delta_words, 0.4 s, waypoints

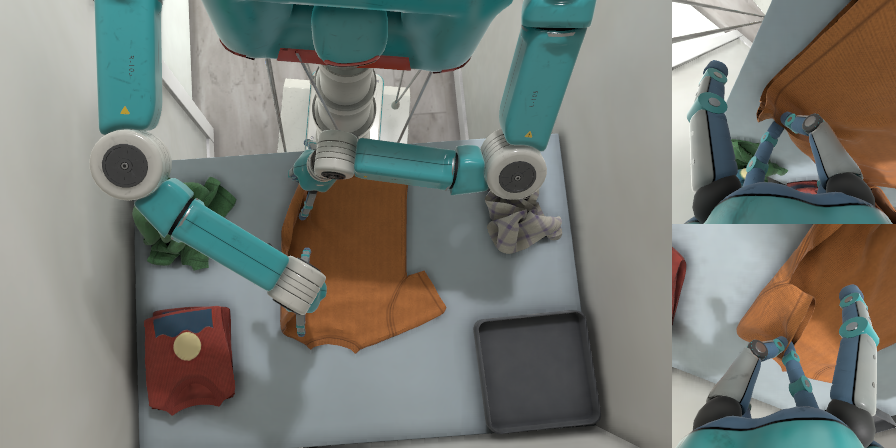R -59 1032 7, 0 100 -4, 100 0 -6, 0, tips 0 -3 123, 76 0 122, 0 3 127, -75 0 122. L -62 1086 235, -29 96 1, 95 29 -5, 0, tips 0 4 123, 76 0 122, 0 -9 124, -76 0 122. Base. Camera 1932, 0 99 13, 100 0 0

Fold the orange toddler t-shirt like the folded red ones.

R right 36 down 17 tipnear 2 tipright 1t500533467i500500500m500448441 L right 8 down 6 away 1 tipleft 6 open 1t500468469i499500501m500544452r500500500 B500500500
